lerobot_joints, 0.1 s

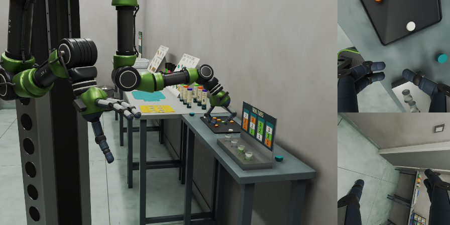R joints 9 -25 141 0 -99 0, 428 -274 230, 83 -13 -54, 53 -8 84, 126, tips 0 -75 146, 12 74 147, -12 74 147. L joints 50 -8 105 29 -62 136, 376 491 59, 8 2 -100, 97 21 8, 32, tips 0 25 129, 12 -24 131, -12 -24 131. Torso joints 768. Base. Camera 894 -847 484, -49 83 -26, 86 51 3
{"right_j1.pos": 8.7, "right_j2.pos": -24.8, "right_j3.pos": 140.9, "right_j4.pos": -0.1, "right_j5.pos": -98.6, "right_j6.pos": -0.1, "right_grip.pos": 100, "right_thumb_x.pos": 0.0, "right_thumb_y.pos": -74.9, "right_thumb_z.pos": 145.6, "right_index_x.pos": 11.5, "right_index_y.pos": 73.7, "right_index_z.pos": 146.7, "right_middle_x.pos": -11.5, "right_middle_y.pos": 73.7, "right_middle_z.pos": 146.7, "left_j1.pos": 50.3, "left_j2.pos": -8.5, "left_j3.pos": 105.2, "left_j4.pos": 29.3, "left_j5.pos": -62.1, "left_j6.pos": 136.2, "left_grip.pos": 26, "left_thumb_x.pos": 0.0, "left_thumb_y.pos": 25.3, "left_thumb_z.pos": 129.5, "left_index_x.pos": 11.5, "left_index_y.pos": -24.1, "left_index_z.pos": 130.6, "left_middle_x.pos": -11.5, "left_middle_y.pos": -24.2, "left_middle_z.pos": 131.1, "t1.pos": 767.5, "forward.pos": 0.0, "left.pos": 0.0, "turn_left.pos": 0.0}

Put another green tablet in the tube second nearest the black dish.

{"right_j1.pos": 8.7, "right_j2.pos": -24.8, "right_j3.pos": 140.9, "right_j4.pos": -0.1, "right_j5.pos": -98.6, "right_j6.pos": 0.0, "right_grip.pos": 100, "right_thumb_x.pos": 0.0, "right_thumb_y.pos": -74.8, "right_thumb_z.pos": 145.6, "right_index_x.pos": 11.5, "right_index_y.pos": 73.6, "right_index_z.pos": 146.8, "right_middle_x.pos": -11.5, "right_middle_y.pos": 73.6, "right_middle_z.pos": 146.8, "left_j1.pos": 58.2, "left_j2.pos": -2.4, "left_j3.pos": 98.4, "left_j4.pos": 31.2, "left_j5.pos": -63.8, "left_j6.pos": 132.2, "left_grip.pos": 26, "left_thumb_x.pos": 0.0, "left_thumb_y.pos": 24.8, "left_thumb_z.pos": 129.4, "left_index_x.pos": 11.5, "left_index_y.pos": -24.2, "left_index_z.pos": 130.5, "left_middle_x.pos": -11.5, "left_middle_y.pos": -24.3, "left_middle_z.pos": 131.0, "t1.pos": 767.5, "forward.pos": 0.0, "left.pos": -0.2, "turn_left.pos": 0.0}
